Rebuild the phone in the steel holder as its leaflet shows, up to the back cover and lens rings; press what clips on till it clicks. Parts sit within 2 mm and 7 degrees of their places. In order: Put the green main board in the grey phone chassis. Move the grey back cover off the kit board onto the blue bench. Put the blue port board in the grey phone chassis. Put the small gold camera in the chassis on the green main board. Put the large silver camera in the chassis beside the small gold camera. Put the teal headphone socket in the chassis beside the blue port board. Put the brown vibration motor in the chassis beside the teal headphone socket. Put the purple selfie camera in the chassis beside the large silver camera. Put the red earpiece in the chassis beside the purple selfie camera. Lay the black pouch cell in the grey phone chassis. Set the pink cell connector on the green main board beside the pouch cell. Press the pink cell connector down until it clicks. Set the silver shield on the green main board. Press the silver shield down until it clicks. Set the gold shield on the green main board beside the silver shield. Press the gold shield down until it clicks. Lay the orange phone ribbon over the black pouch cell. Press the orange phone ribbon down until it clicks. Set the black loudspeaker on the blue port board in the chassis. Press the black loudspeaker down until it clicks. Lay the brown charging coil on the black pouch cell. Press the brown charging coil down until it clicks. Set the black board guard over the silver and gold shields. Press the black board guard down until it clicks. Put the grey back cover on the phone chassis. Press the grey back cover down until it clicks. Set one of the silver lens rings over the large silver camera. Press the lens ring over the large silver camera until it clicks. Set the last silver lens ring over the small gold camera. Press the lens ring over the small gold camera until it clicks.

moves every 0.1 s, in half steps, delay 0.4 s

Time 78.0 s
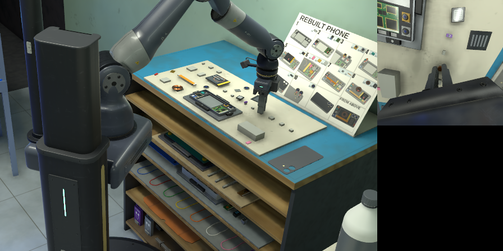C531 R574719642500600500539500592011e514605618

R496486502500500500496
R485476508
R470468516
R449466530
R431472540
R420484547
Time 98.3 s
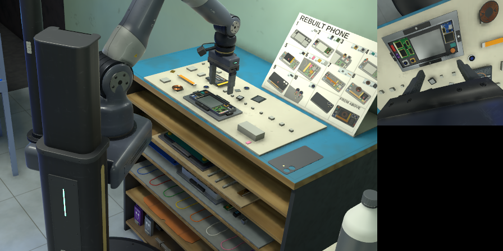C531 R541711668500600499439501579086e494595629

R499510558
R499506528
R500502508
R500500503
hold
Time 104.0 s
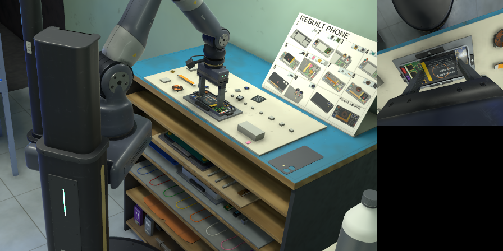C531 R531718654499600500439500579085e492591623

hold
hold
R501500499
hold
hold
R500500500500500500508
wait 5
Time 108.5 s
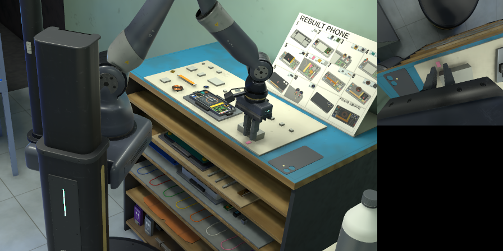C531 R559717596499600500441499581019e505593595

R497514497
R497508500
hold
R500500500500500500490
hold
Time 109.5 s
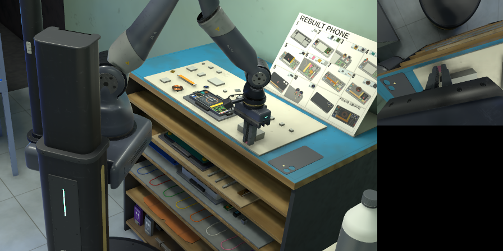C531 R558721595500600500441500581010e507595595

R500488500500500500495
R499476501500500500495
R497466503500500500495
R495460512
R489464525
R478474548
R470484570
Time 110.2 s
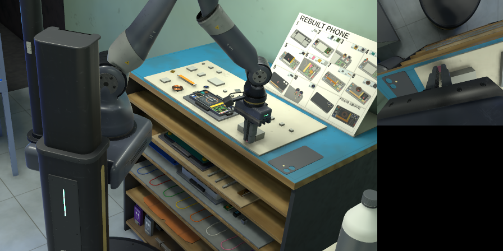C531 R558719595500600500441500581009e506594595

R466492582
R465498587501498501500
R465500587
R464500588
R464504588500498500500
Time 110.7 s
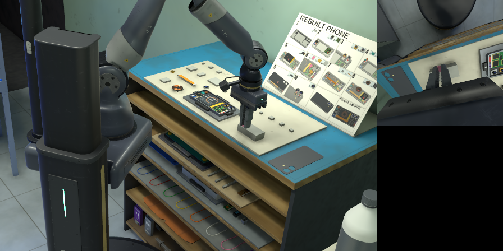C531 R554711605500600499441500581009e498589599

R463510585
R466520580
R471526568
R482522543
R490514520
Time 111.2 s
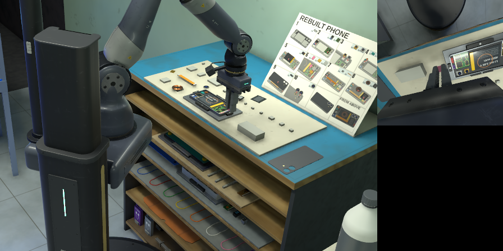C531 R546711626500600499440500580009e493588610

R496506507
R499502501
R500502500
R500500500
hold
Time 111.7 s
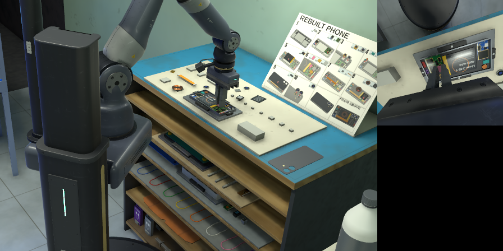C531 R539716644499600499439500580009e494591618

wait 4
R500500497
hold
hold
hold
R500502500
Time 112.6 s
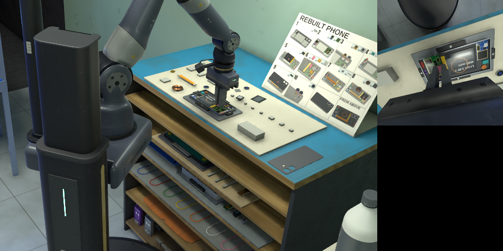C531 R539717644499600499439500580009e494591618

R500504500
hold
R499500499500500500510
R499500499500500500505
hold
hold
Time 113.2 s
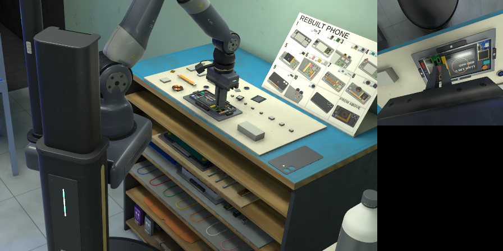C531 R539717644499600499439500580009e495591619

hold
hold
R500494500
R500490500501500499486
hold
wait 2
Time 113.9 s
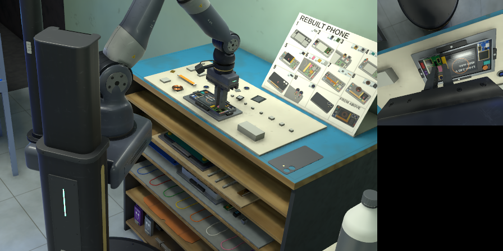C531 R539718644499600499439500580014e495591619

hold
hold
R499502499
R499506499
R500508500
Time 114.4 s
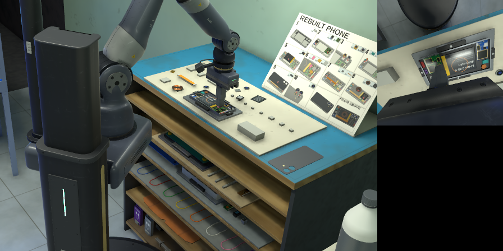C531 R539716644500600500439500580000e494591618

R500508500
R500510500
R500512500
R500514500
R500512500
hold
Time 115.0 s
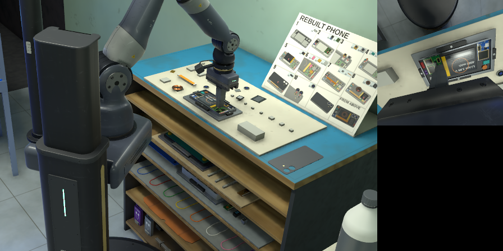C531 R539717644500600500439500580000e495591618

hold
R500506500
R500498500499500501525
R503482506
R507468517500504500500
R519470541501512499500
R532480563500520500500
R541490580500526500500
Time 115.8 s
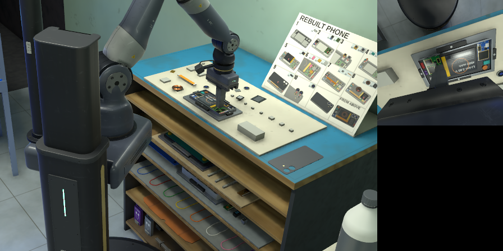C531 R539717644500600499439500580000e495591619

R544496588500528500500
R543502590500528500500
R543506587501528501500
R541514583503526500500
R536524573501522499500
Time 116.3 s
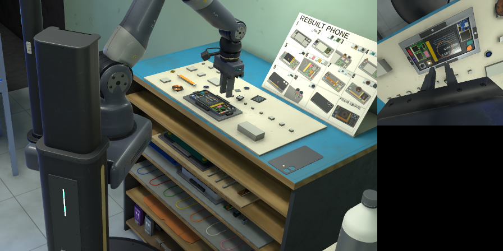C531 R545711657500600499451500587025e496593623

R524522548501514499500
R511514523501508499500
R503506508
hold
R500500500500500500500
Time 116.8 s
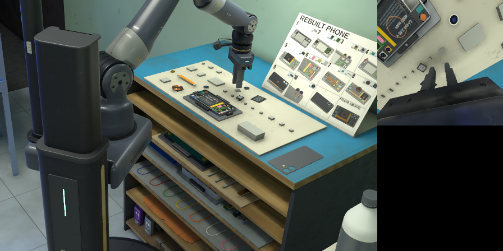C531 R557715680499600499474500596025e504606637

hold
hold
hold
R498506496
R495514493
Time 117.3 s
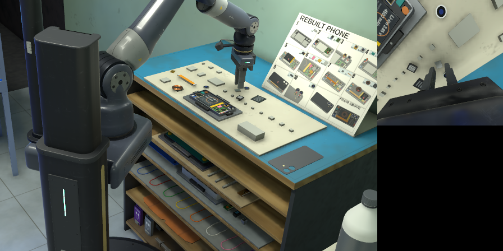C531 R558717684499600499477500597025e506609639

R495518493
R497516494
R497512497
R499508499
hold
R499500499500500500489
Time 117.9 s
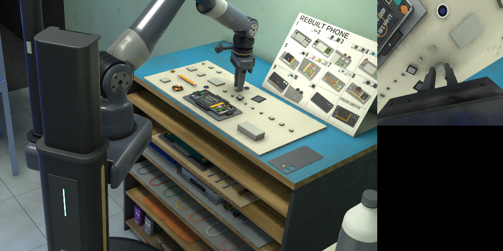C531 R558720683499600499477500597025e506610639

hold
hold
hold
hold
hold
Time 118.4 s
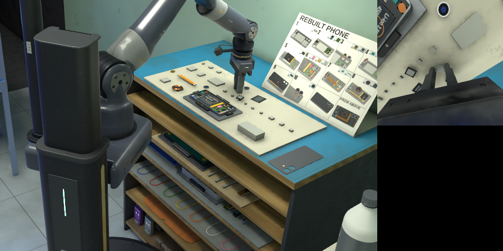C531 R558721683499600500477500597021e507611640

R500496497
R498488496500500500493
R493472483500496500500
R487462464500490500493
R477460439501482499500
R470466419500478500500
R466474410500476500500
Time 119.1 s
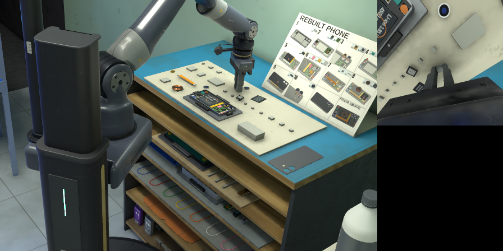C531 R558720682499600500477500597016e507610639

R467486408500474500500
R467498408500474500500
R467506411499474501500
R469514418497476500500
R474522428499480499500
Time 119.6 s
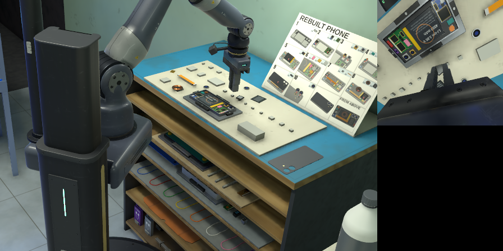C531 R550712663500600500459500591016e500598628

R482522451500488500500
R492514479500494500500
R497508492
hold
hold
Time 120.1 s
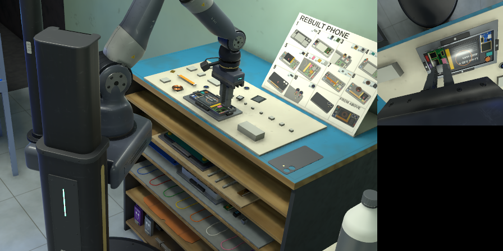C531 R542715641500600500441500580016e495591617

hold
R500502500
R500504500
R500504500
R499502499500500500510
R499500499500500500505
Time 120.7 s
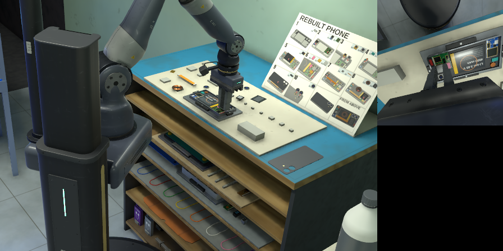C531 R542717640500600500439500579016e496591616

hold
hold
hold
hold
R500494500
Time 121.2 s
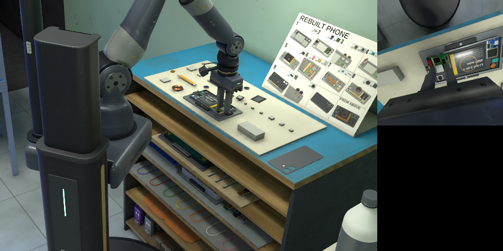C531 R542717640500600500439500579021e496591616

R500490500
hold
R500498497
R501500496
R501500496
hold
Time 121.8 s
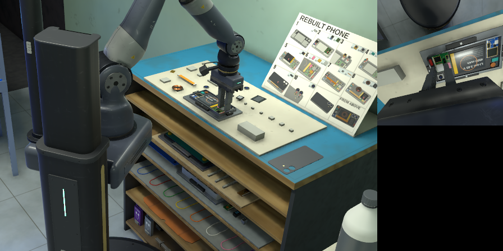C531 R542716640500600500439500579021e496591616

hold
hold
R500502500
hold
hold
R499500499500500500493
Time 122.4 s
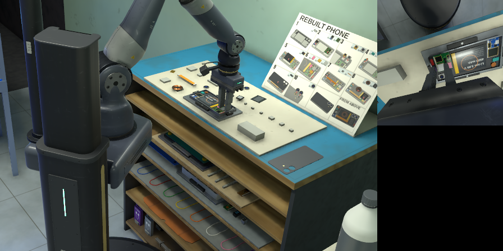C531 R542716639500600500439500579021e496591616

hold
hold
hold
R500500500
hold
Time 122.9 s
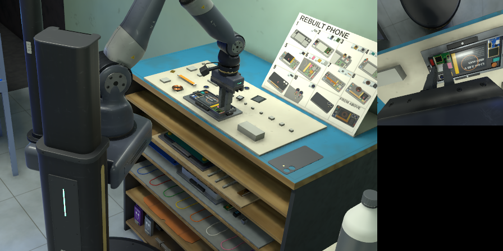C531 R542717639500600500439500579014e496591616

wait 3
R497498500
R496498502
R497500503
R497500503
R499500501500500500507
hold
hold
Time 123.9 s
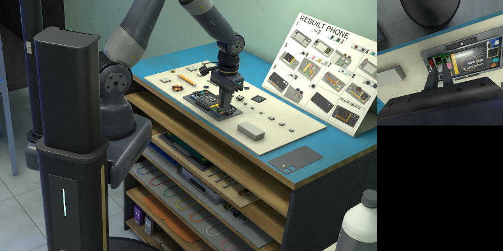C531 R542717639500600500439500579014e496591616

hold
hold
hold
R499496499
R499494499500500500479
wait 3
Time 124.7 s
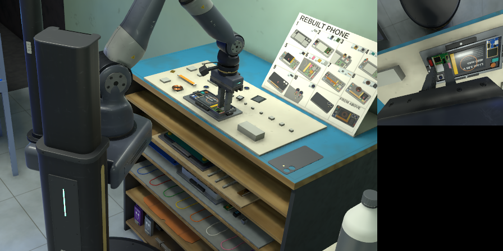C531 R542717640500600500439500579021e496591616

hold
hold
R500502500
R500506500
R500508500
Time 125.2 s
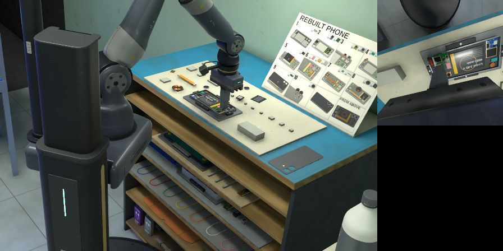C531 R542716640500600500439500579000e496591616

R499508499
R499510499
R499512499
hold
hold
R499504499
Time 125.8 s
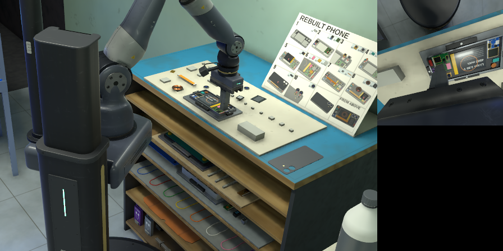C531 R542718640500600500439500579000e496591616

R497496500499502501525
R495482506
R491470516500506500500
R478470539501516499500
R464478561500526500500
R454490577500530500500
R452496586500534500500
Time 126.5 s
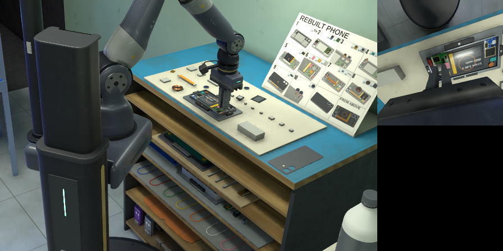C531 R541715641499600499440500580014e495591616

R452500586501534501500
R451500588501534501500
R451500588500536500500
R451500588500536500500
R452500586501534501500
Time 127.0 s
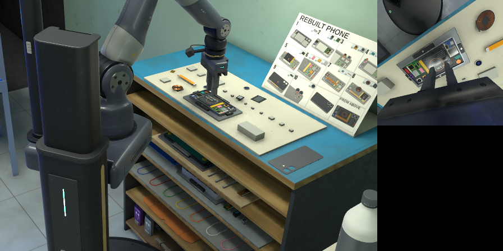C531 R531711660500600499463501593025e488589622

R452500586501534501500
R451502585501536499500
R449506586501536499500
R451512588501536501500
R453516585501534501500
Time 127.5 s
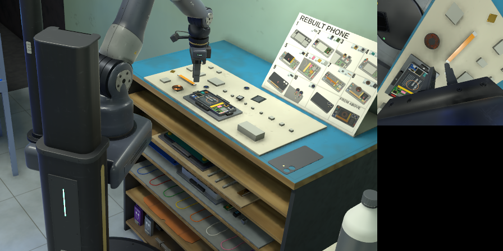C531 R518712684499600499495501600025e483593634

R455516580501532501500
R460516571503530500500
R474512547500520500500
R487506523500510500500
R496500507
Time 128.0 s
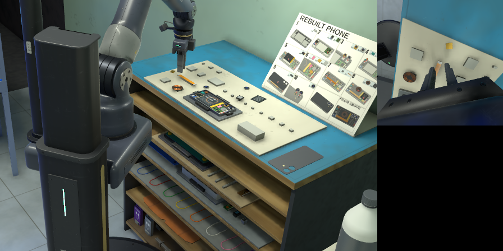C531 R505715707500600499528501596025e479600648

R497498503
hold
R500500497
hold
hold
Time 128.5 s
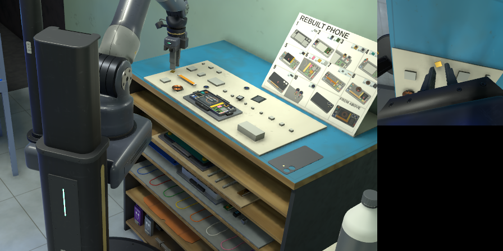C531 R500717717500600499540501592025e476605655

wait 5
R497506497
R496512496500502500500
R494518497
R496518496
R497512497
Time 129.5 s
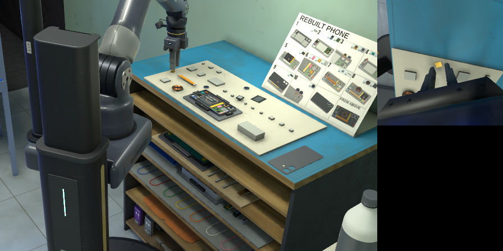C531 R500717717500600499540501592025e476605655

R500506497
hold
hold
R501500499500500500489
hold
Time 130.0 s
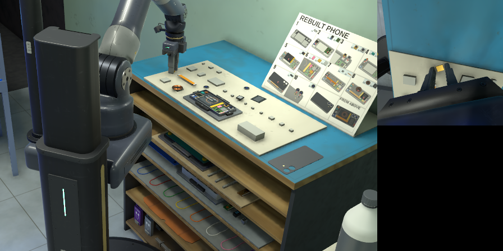C531 R498721716500600499541501591025e476607657

R500500497
hold
hold
hold
R500494497
